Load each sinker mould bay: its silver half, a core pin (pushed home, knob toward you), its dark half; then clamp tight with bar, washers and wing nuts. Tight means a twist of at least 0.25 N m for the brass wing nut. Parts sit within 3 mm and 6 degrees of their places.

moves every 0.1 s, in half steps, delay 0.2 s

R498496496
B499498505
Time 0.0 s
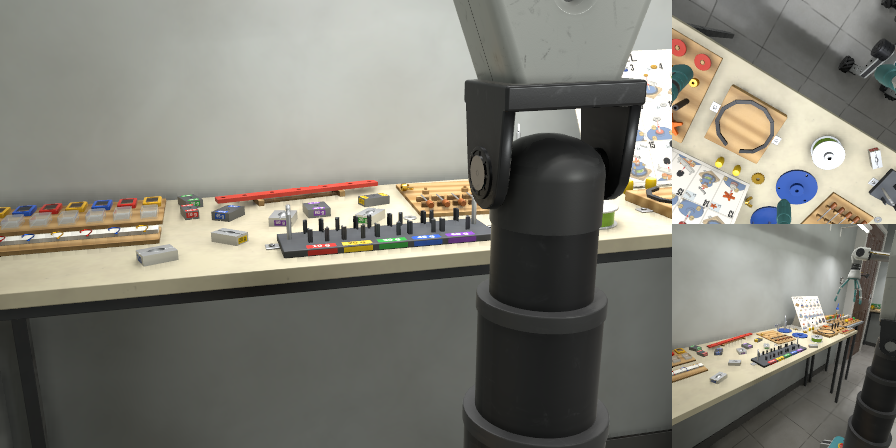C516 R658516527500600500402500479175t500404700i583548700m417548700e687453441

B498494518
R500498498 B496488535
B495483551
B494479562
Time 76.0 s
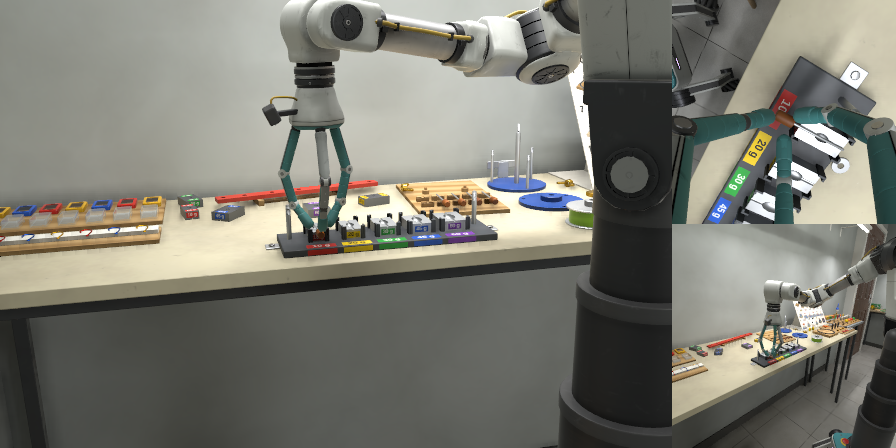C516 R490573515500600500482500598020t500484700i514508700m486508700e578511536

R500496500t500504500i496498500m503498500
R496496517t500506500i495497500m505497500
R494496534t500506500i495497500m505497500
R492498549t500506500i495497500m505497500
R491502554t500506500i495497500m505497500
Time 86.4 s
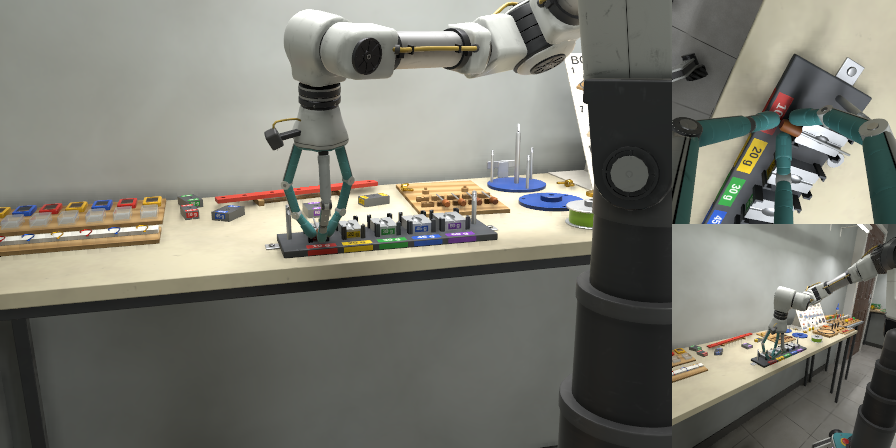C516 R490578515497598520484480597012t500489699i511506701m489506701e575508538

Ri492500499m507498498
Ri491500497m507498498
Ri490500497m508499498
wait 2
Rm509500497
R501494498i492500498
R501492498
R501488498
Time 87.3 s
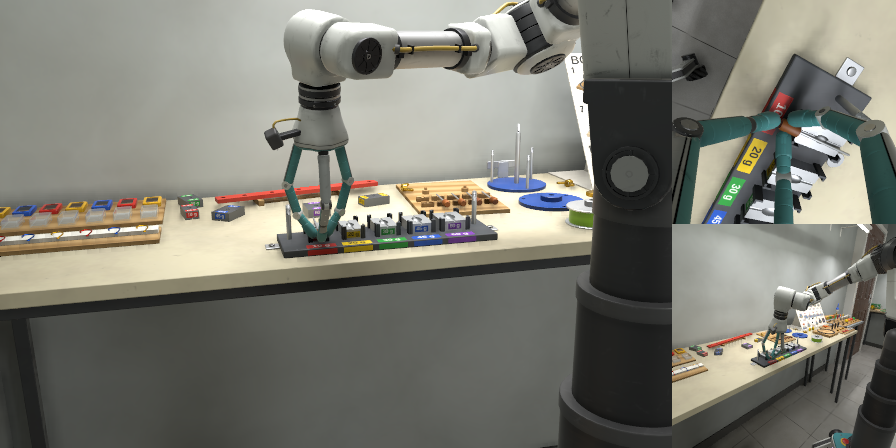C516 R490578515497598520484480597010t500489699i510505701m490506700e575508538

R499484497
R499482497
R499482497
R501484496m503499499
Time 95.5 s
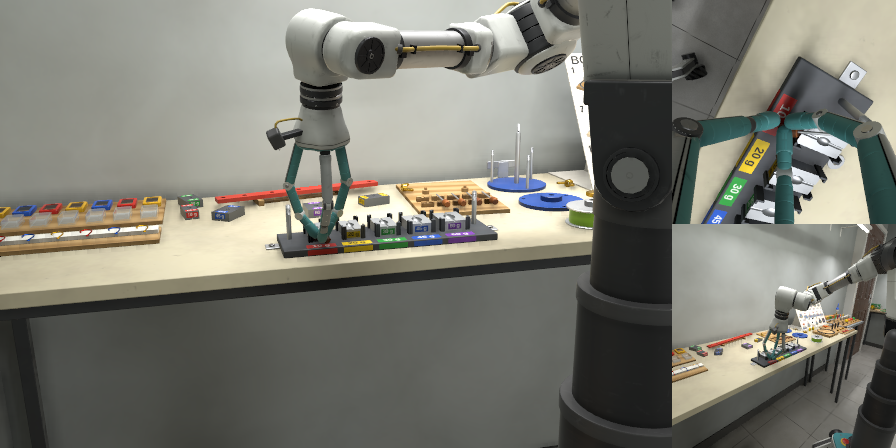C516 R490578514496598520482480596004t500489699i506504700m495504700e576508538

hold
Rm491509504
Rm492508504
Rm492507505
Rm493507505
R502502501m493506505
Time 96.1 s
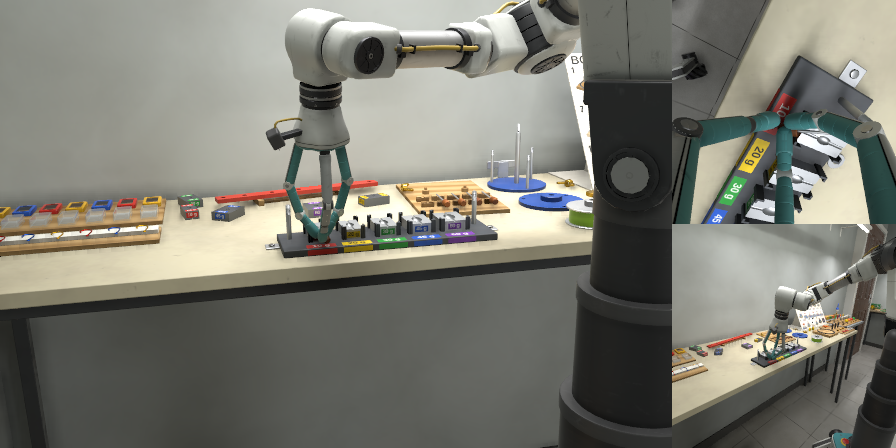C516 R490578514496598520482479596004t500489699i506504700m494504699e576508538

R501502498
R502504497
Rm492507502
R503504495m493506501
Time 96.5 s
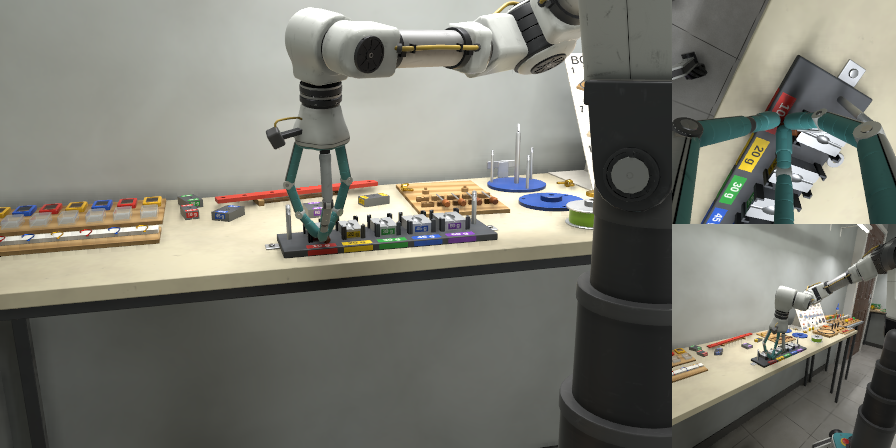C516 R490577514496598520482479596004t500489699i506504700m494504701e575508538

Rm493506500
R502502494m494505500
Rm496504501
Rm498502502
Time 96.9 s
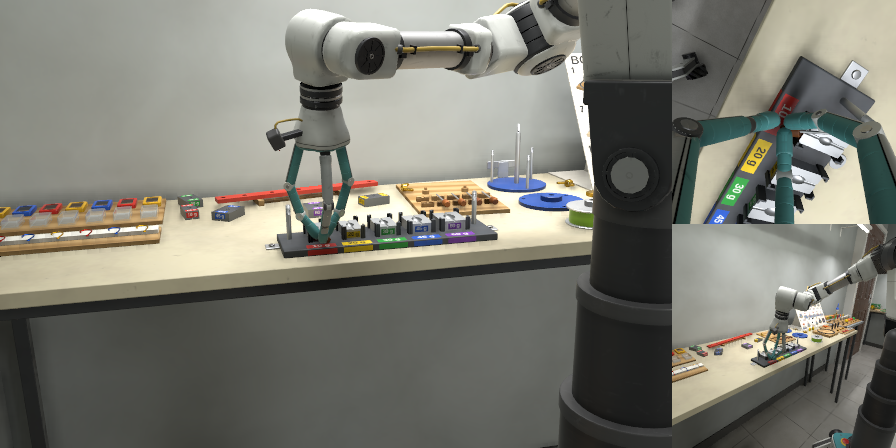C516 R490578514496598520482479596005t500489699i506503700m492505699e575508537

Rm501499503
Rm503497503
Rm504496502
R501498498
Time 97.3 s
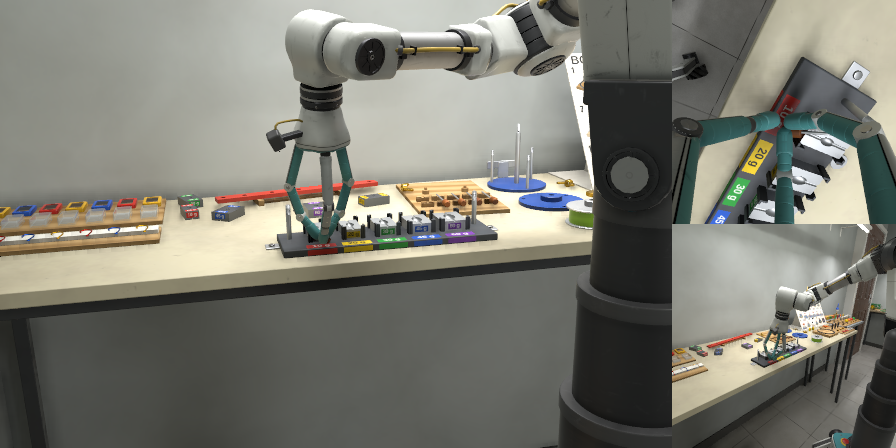C516 R490578513497598520482479596003t500489699i506503700m495502701e575508537

Rm502499499
Rm500501498
R499494497m499502498
R501490496
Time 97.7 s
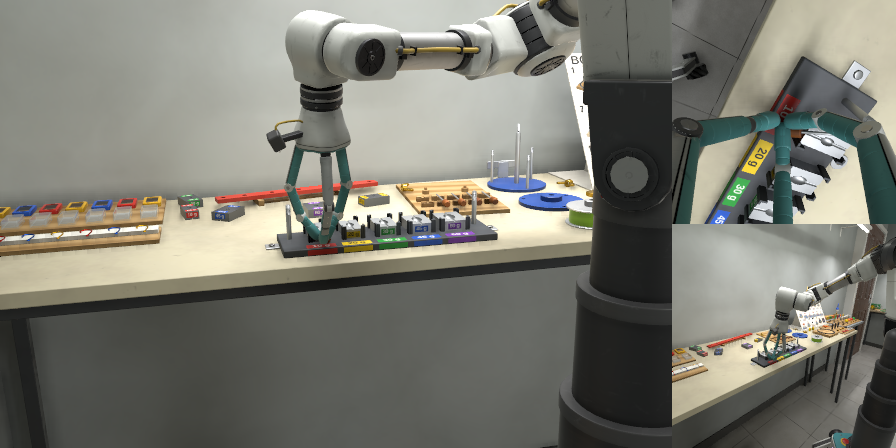C516 R490578514497598520482479596003t500489699i506503700m495501701e575508537

R501482496
R499472490e497486508
R497460486
R495462485
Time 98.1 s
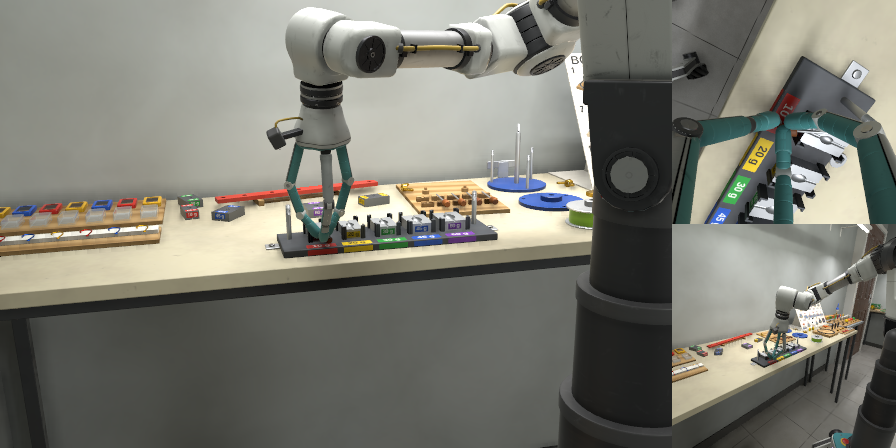C516 R490576513497598520482479596004t500489699i506504700m494503700e575508538

R496472488
hold
hold
hold
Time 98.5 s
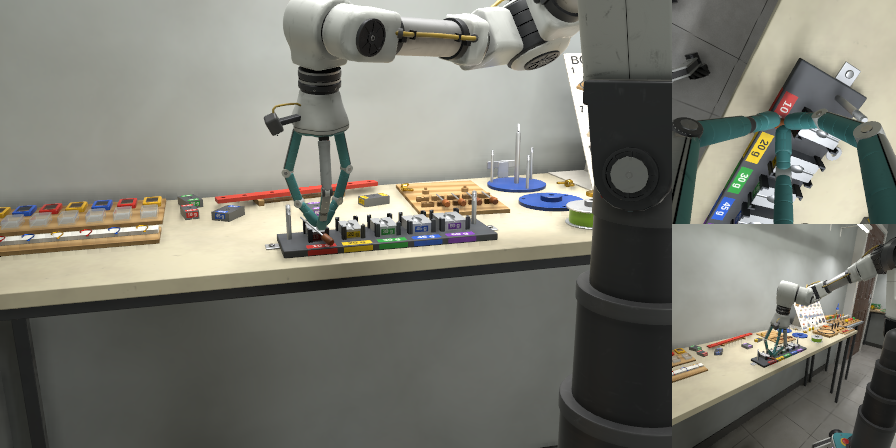C516 R490572512497598520482479596004t500489699i506504700m494503700e573506538

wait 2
R499498497500496500500t500502500i502501500m498502500
R504498498502478501500t500496500i507504500m493505500
R509500497503454502500
R514500497503430502500
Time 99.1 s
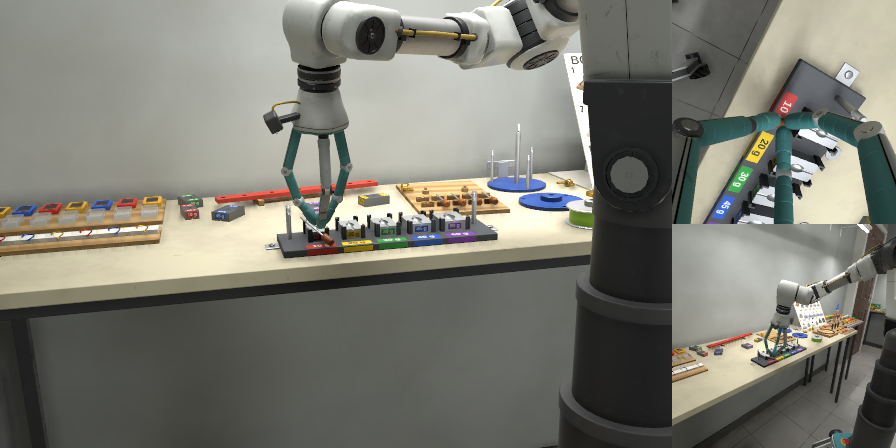C516 R490572512496598520480479596008t500489699i509505700m492505700e573506538

R518500498503416502500
R516500498503416502500e555466529
R516500498503424502500
R510500499503448502500
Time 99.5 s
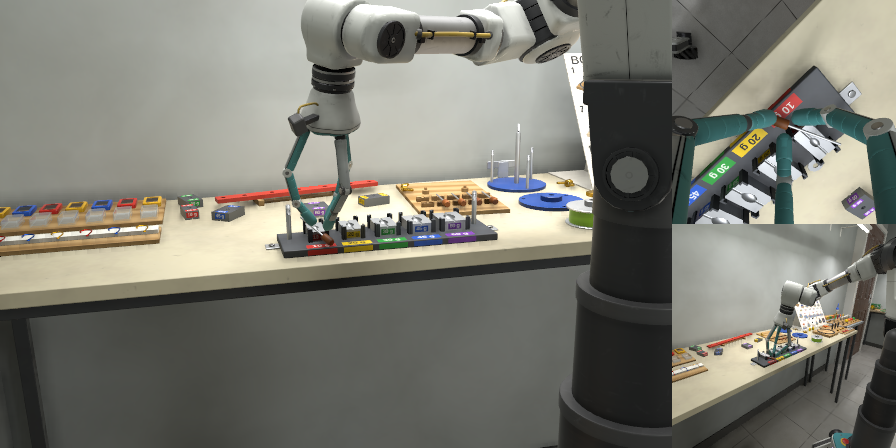C516 R491572511487597519445477581017t500485699i513508700m487507700e580503542

R507500497502470501500
hold
hold
hold
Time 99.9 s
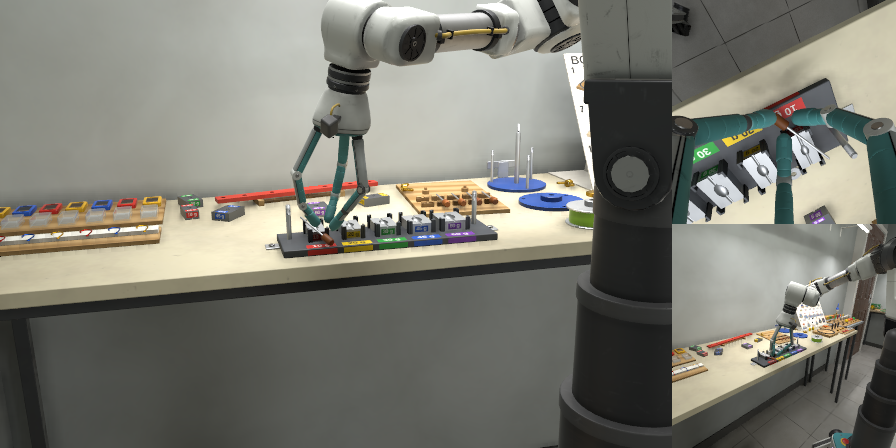C516 R492572511482597516429476566017t500485699i513508700m487507700e584500544

hold
R502512508494516494500
R501526520489530488500
R501540520487532487500
R502544516491524492500
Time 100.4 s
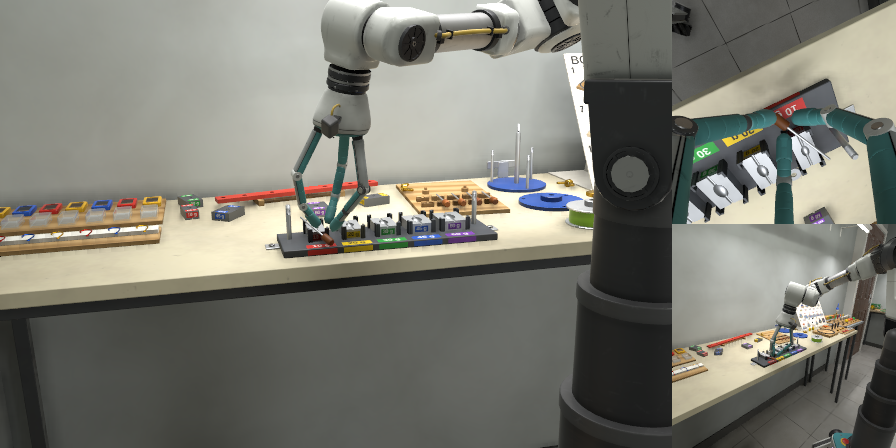C516 R492574512485598515432479570017t500485699i513508700m487507700e584500543

R501534506
R502520501
hold
hold
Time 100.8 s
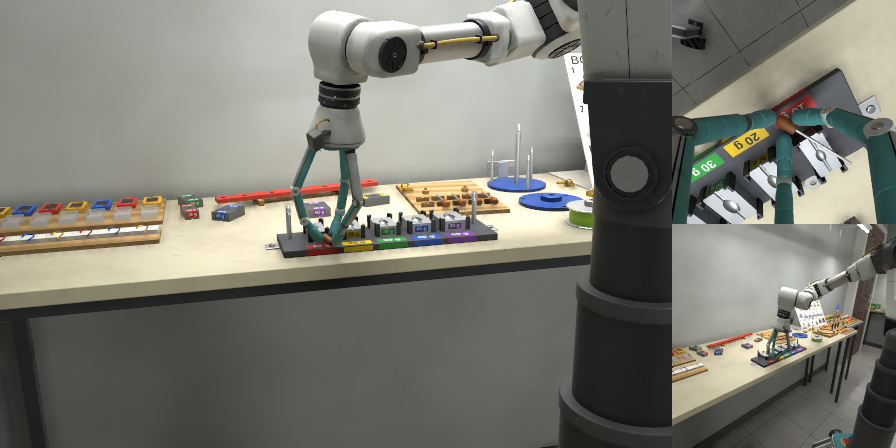C516 R493580514490599512439484577017t500485699i513508700m487507700e583502542

hold
Ri496498500m504498500
Rt500499500
Rt500498501i496498500m504498500
Ri496498500m504498500
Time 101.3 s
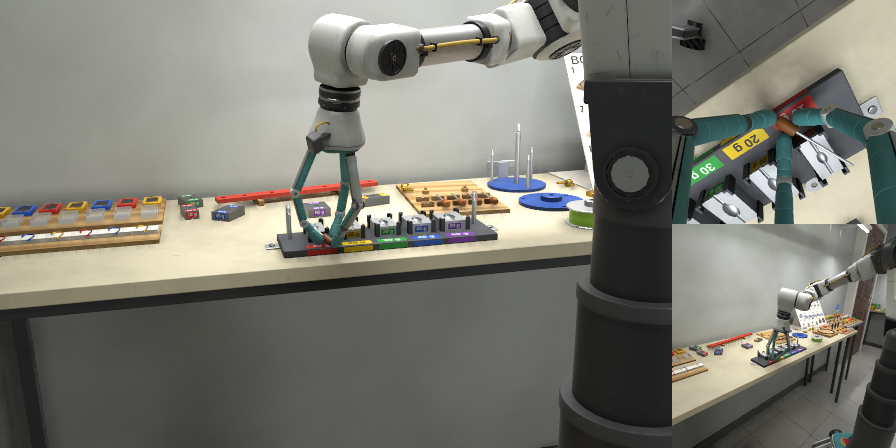C516 R493580514490599512439484578015t500485699i512507700m489507700e583503542

Rt500497501
Ri495498499m505498499
Ri493498498m507497498
Ri492498497m508497497
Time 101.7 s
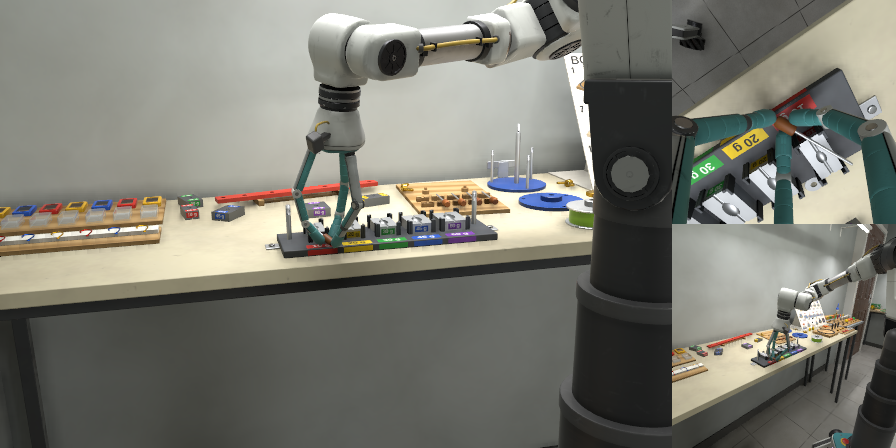C516 R493580515490599513439484578014t500484700i511505701m489505701e583503542

Ri491499497m509498497
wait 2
R501496496
R501492496
R501484496
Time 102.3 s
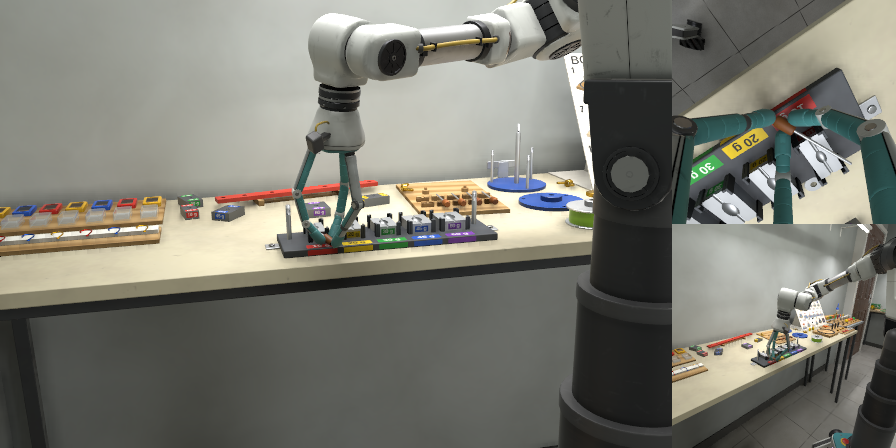C516 R493580515490599513439484578013t500484700i510505701m490505701e583503542

R501476496498502499500t500502499
R497470491490518493500
R492468483480534487500e475486503
R488472478470550483500
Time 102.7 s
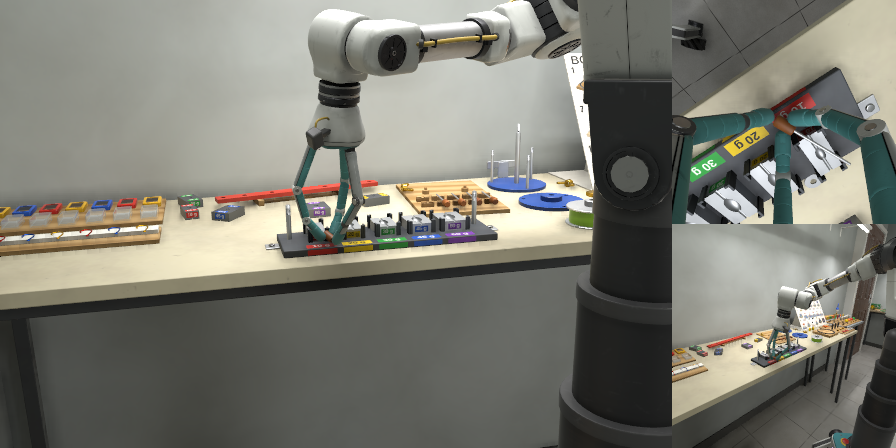C516 R493577514492599510442487580013t500484699i510505701m490505701e583502543

R489482476464558482500
R492492476462562482500
R494500477464558486500
R495502482473542490500
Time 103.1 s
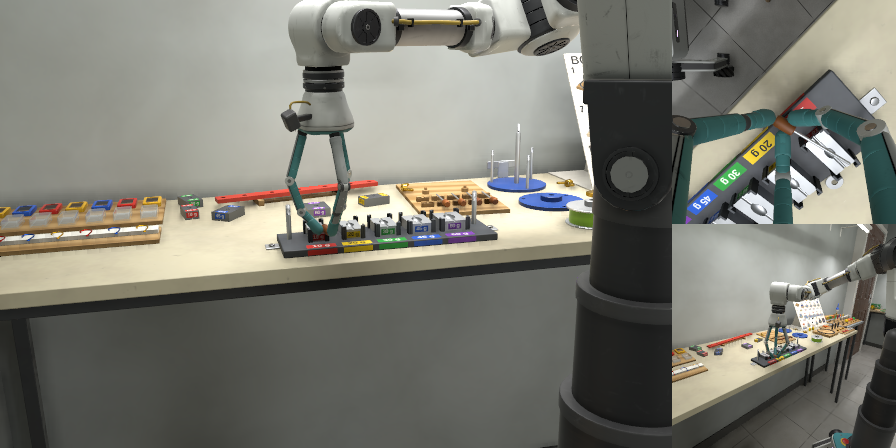C516 R492574510501600496464504593013t500484699i510505701m490505701e578501542

hold
hold
R501498496
hold
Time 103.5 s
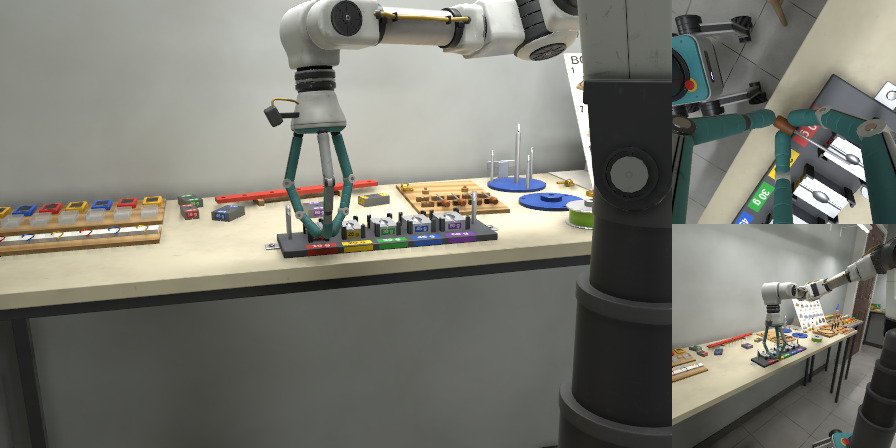C516 R491575507504599484482517597013t500484699i510505701m490505701e578503541

hold
R497500505508498503500
R494502513513494502500
R493504526513494502500
R493504533
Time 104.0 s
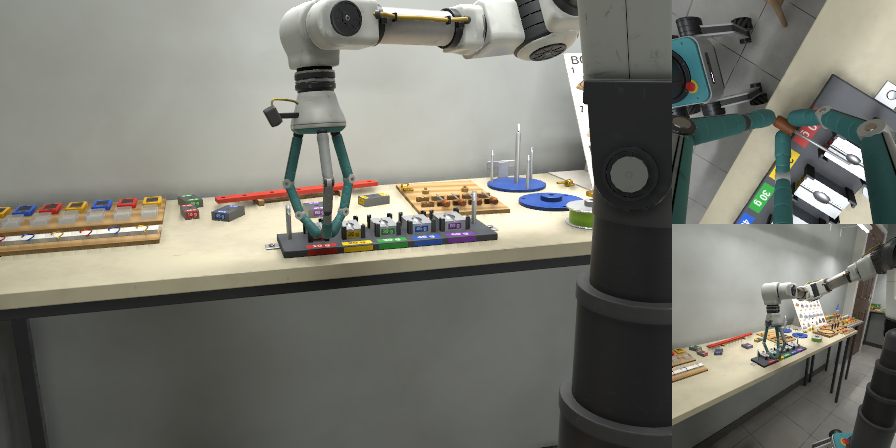C516 R491575508503599486481514597013t500484699i510505701m490505701e578503541

R493504536
R494504532
R495504523
R497506512
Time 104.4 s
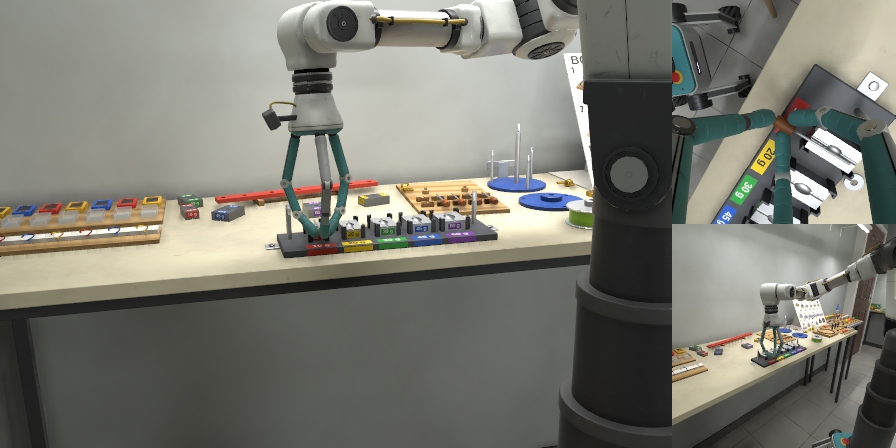C516 R490576514503599489479511597013t500484699i510505701m490505701e577502541

R498506503
R500506500
R501506498
R500506500
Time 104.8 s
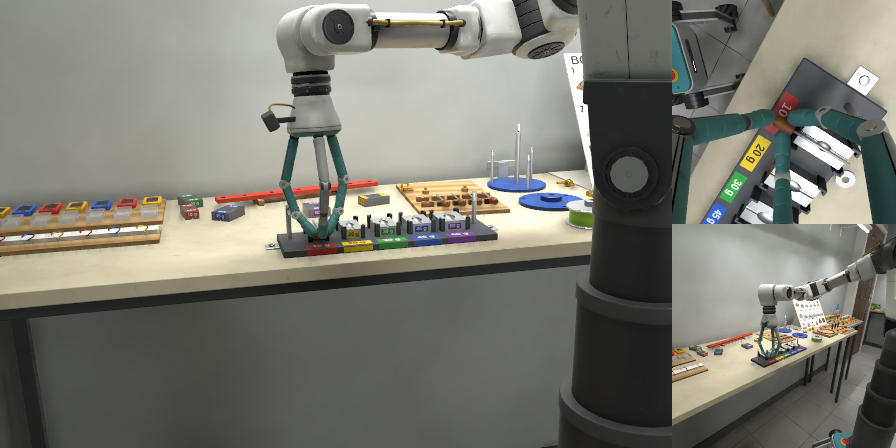C516 R490577516503599490479511597013t500484699i510505700m490504701e577502541

hold
hold
Rt500501500
Rt500502501m506500499
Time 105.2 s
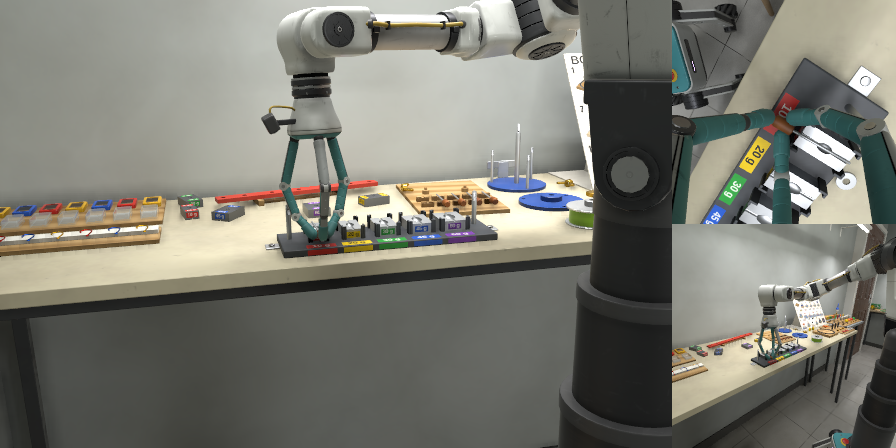C516 R490578516503599490479511597013t500484700i510503700m490503700e577502541

Rt500503501i495501499
hold
Rt500504498
R499500502t500502498m506500498
R499500504
hold
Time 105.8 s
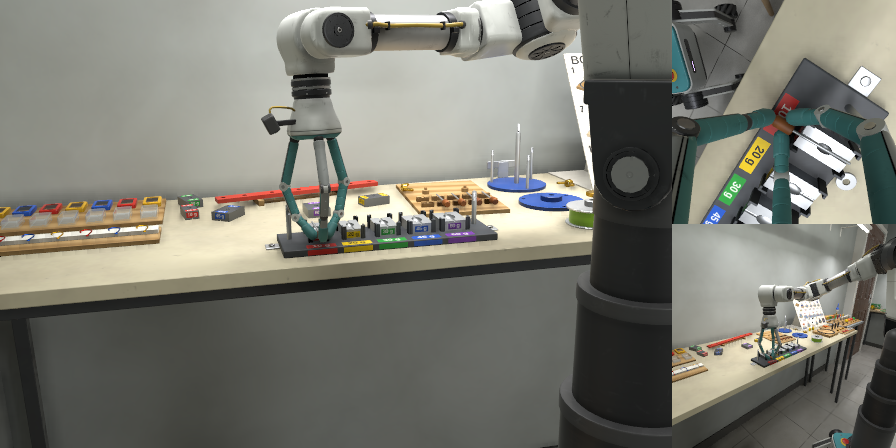C516 R490578516503599490479511597012t500484700i510503700m489503701e577502541

hold
hold
R498500506
R498500511
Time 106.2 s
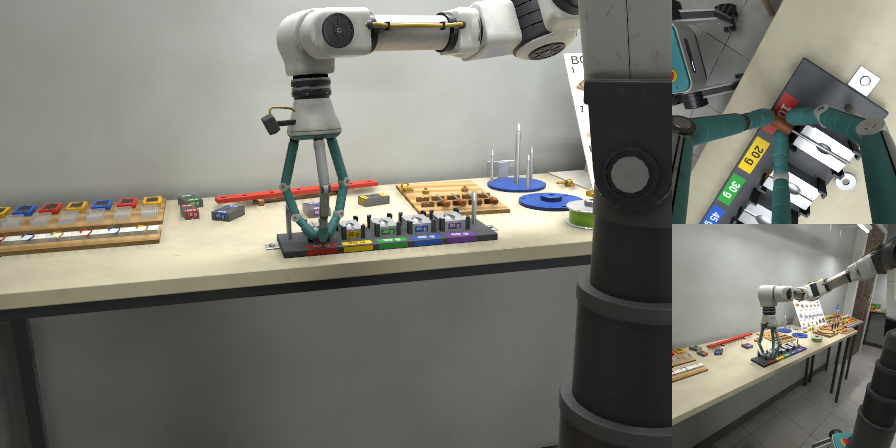C516 R490578516503599490479511597013t500483700i510502700m489502700e577502541

hold
hold
hold
Rt500502499i496503499m505502499
Rt500501500i499501500m502501500
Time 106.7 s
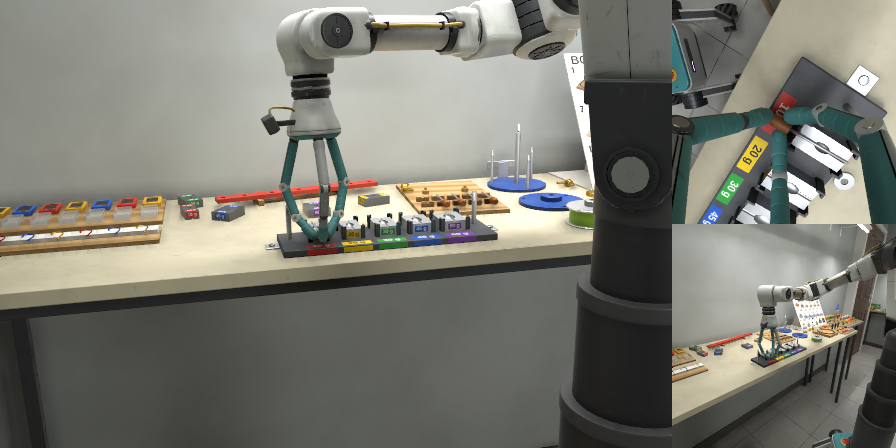C516 R489578516503599489479511597014t500482700i510500700m489501700e577502541

Rt500499500i501501500m500501500
Ri501502500m499502500
Rt500499499i502503500m498503500
hold
Rt500501500i501504501
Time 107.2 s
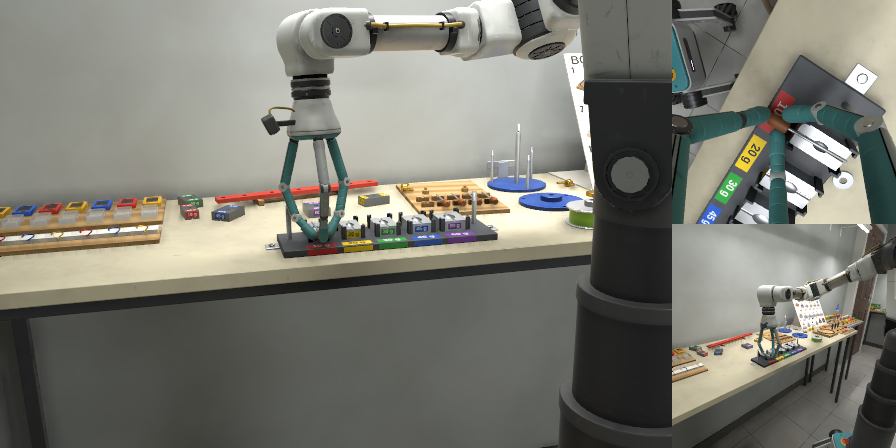C516 R489578517503599489479511597017t500479700i511498699m488499699e577502541

Ri501505501m500504500
R500496500i501506501
R500492500m501504501
R499486497503502502500i501507502m501504501
R500474488512504503500m501504501
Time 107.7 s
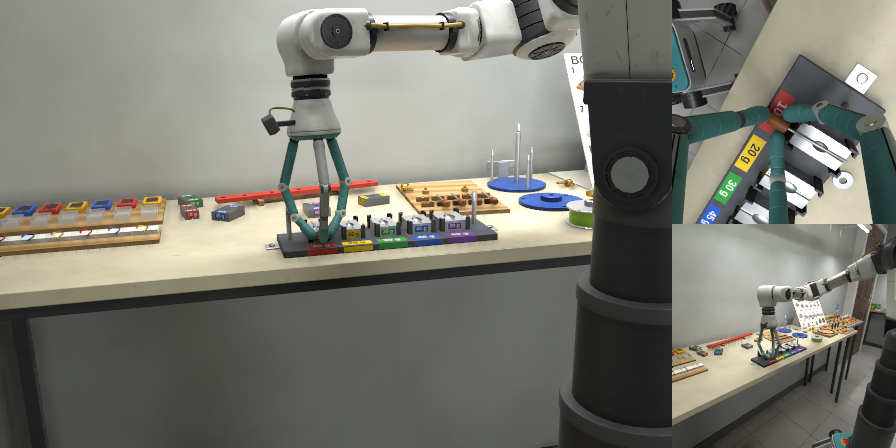C516 R489578517503599489479511597019t500479700i512499699m486501699e577502541

R500464481522506507500t500501499i501507501
R501466479520506506500m502503500
R503478485514504504500t500501500i500502500m501500500
Rt500502500i502501499m498501499
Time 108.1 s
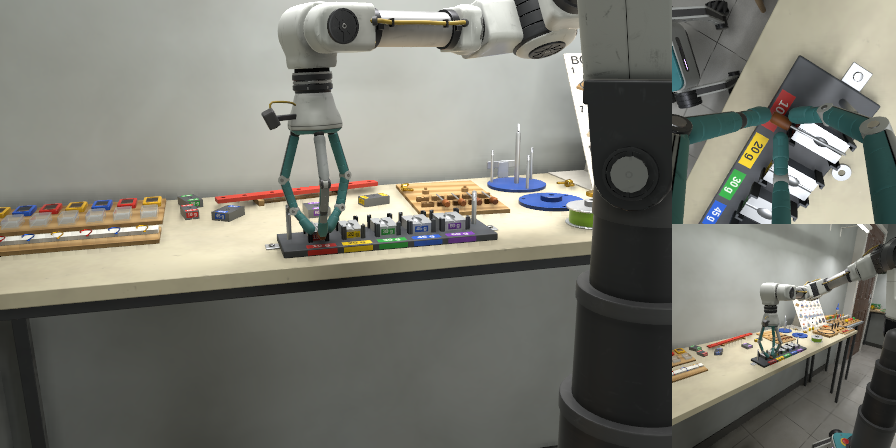C516 R489574516501600497481503598020t500480699i513506700m487505700e577502541

R501496496t500504500i501500499m498502499
Ri500501500
Rm500502500
Ri499501500
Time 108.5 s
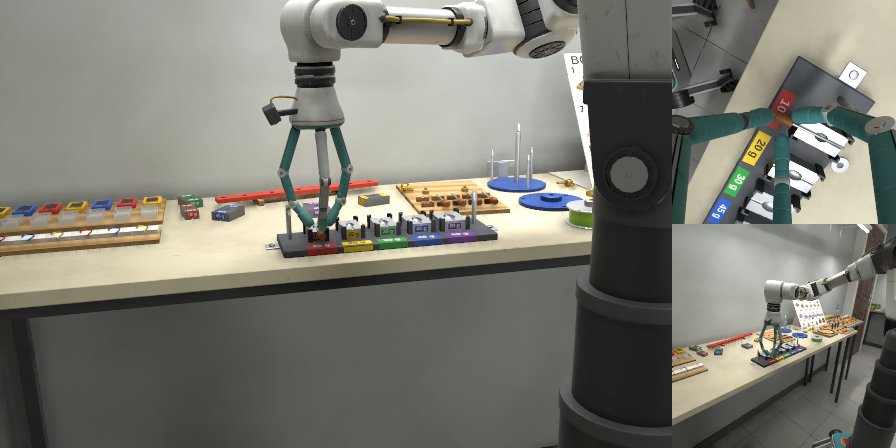C516 R489573515500600500482500598019t500484699i514507700m486507699e577502541

hold
R500496507t500505500i495497500m505498500
R495496526e503486507
R492498542t500505500i495497500
R488502555t500505500i495497500m504498500
R491506551t500505500i495497500m504498500
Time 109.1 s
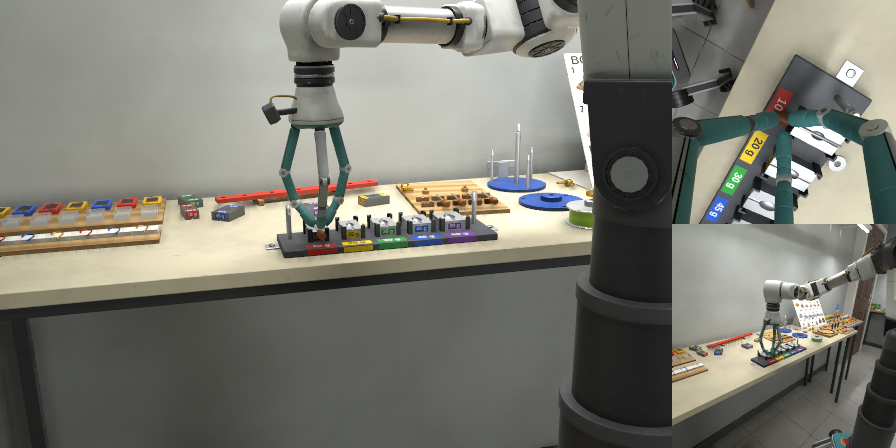C516 R489573519500600500482500598007t500490700i508504700m491505699e577501542

R492508542t500505500i495497500m504498500
R494508527t500505500m504497500
R498508513t500505498i493496497m506497498
R499510504t500506497i492495496m507496497
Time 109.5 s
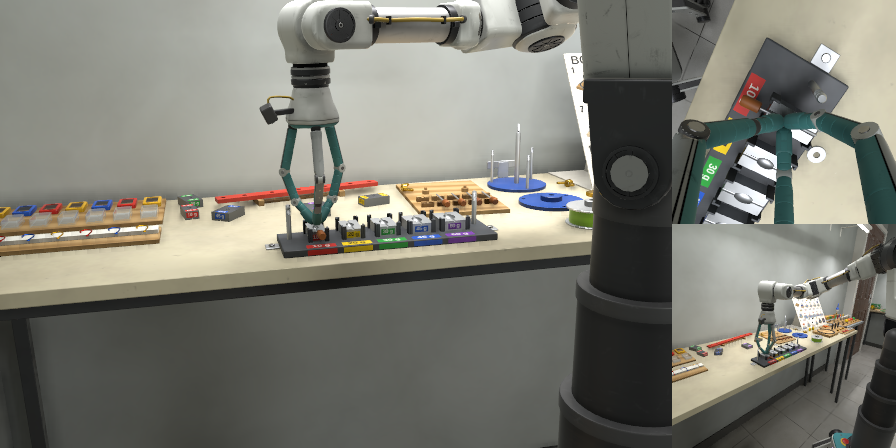C516 R487575526500600500482500598000t500494700i505503701m494503700e578500542

R501514498t500506498i492495497
R501516498i492495497
R501518498
R501522498t500509497i487492494m512493495
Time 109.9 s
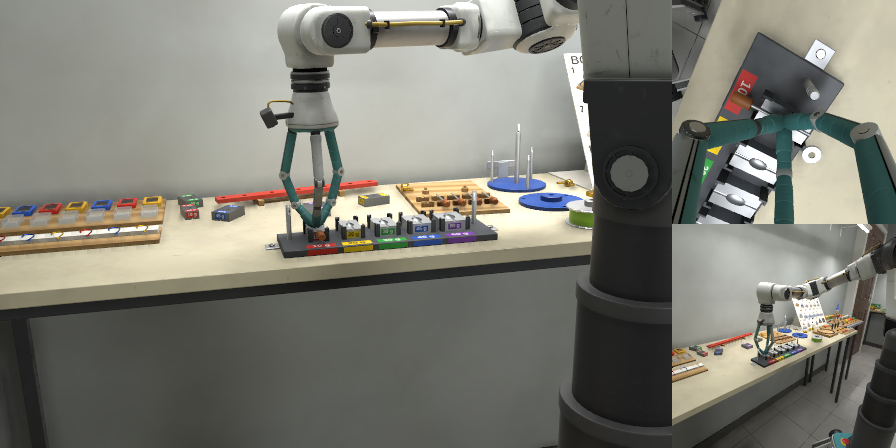C516 R487576526500600500482500598000t500495699i505503700m495503700e578500542

Rt500510496i485491493m513492494
R501520498501500498500t500511496i484490493m514491494
Rt500512496i483490493m516491493
Ri483489493m516491493
